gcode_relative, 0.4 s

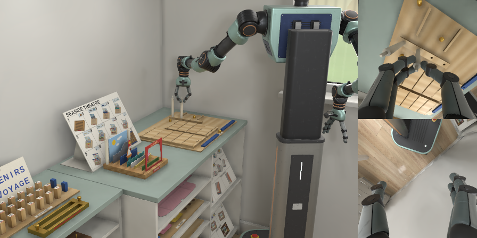R 95 -254 70, 0 0 -100, 94 34 0, 126, tips 0 -75 146, 12 74 147, -12 74 147. L 542 522 137, 1 6 -100, -8 -100 -6, 6, tips 0 14 146, 12 -11 147, -12 -8 147. Base. Camera -2007 649 882, 95 -4 -32, -4 -100 0

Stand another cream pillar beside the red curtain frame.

T2 G91 G1 X0.0 Y0.5 Z3.9 A0.0 B0.0 C0.0 S0.0
T2 M100 (thumb) 0.0 -7.9 -4.2
T2 M100 (index) 0.0 4.9 -2.7
T2 M100 (middle) 0.0 4.0 -2.1
